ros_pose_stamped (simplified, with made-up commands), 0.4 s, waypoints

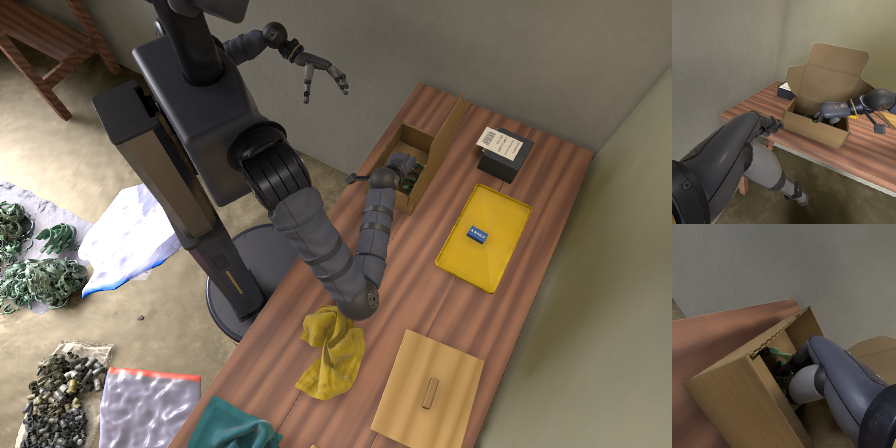R 462 -153 821, 34 -9 -94, 68 72 17, 0, tips 14 36 124, 17 52 126, 7 43 68, -10 41 60, -21 40 54. L 383 142 948, -20 -72 -66, -91 39 -14, 96, tips 15 12 123, 21 -106 124, 4 -106 125, -13 -107 122, -28 -105 102. Base. Camera -61 -675 1915, 22 40 -89, 85 -53 -3
right_pose: {position: {x: 0.4624, y: -0.1528, z: 0.8208}, orientation: {x: 0.376, y: 0.909, z: 0.023, w: 0.177}}
right_gripper: {position: 0.0000}
right_thumb: {thumb_x: 0.0141, thumb_y: 0.0360, thumb_z: 0.1244}
right_index: {index_x: 0.0167, index_y: 0.0516, index_z: 0.1256}
right_middle: {middle_x: 0.0066, middle_y: 0.0435, middle_z: 0.0681}
right_ring: {ring_x: -0.0102, ring_y: 0.0407, ring_z: 0.0603}
right_little: {little_x: -0.0215, little_y: 0.0402, little_z: 0.0544}
left_pose: {position: {x: 0.3831, y: 0.1419, z: 0.9484}, orientation: {x: 0.478, y: -0.776, z: 0.279, w: 0.304}}
left_gripper: {position: 0.0960}
left_thumb: {thumb_x: 0.0152, thumb_y: 0.0120, thumb_z: 0.1231}
left_index: {index_x: 0.0211, index_y: -0.1059, index_z: 0.1242}
left_middle: {middle_x: 0.0040, middle_y: -0.1063, middle_z: 0.1253}
left_ring: {ring_x: -0.0125, ring_y: -0.1069, ring_z: 0.1215}
left_little: {little_x: -0.0282, little_y: -0.1045, little_z: 0.1021}
base: {forward: 0.0000, left: 0.0000, turn_left: 0.000}

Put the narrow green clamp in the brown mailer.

right_pose: {position: {x: 0.4625, y: -0.1528, z: 0.8210}, orientation: {x: 0.376, y: 0.909, z: 0.023, w: 0.177}}
right_gripper: {position: 0.0123}
right_thumb: {thumb_x: 0.0151, thumb_y: 0.0288, thumb_z: 0.1243}
right_index: {index_x: 0.0148, index_y: 0.0670, index_z: 0.1257}
right_middle: {middle_x: 0.0066, middle_y: 0.0435, middle_z: 0.0721}
right_ring: {ring_x: -0.0102, ring_y: 0.0407, ring_z: 0.0623}
right_little: {little_x: -0.0215, little_y: 0.0402, little_z: 0.0564}
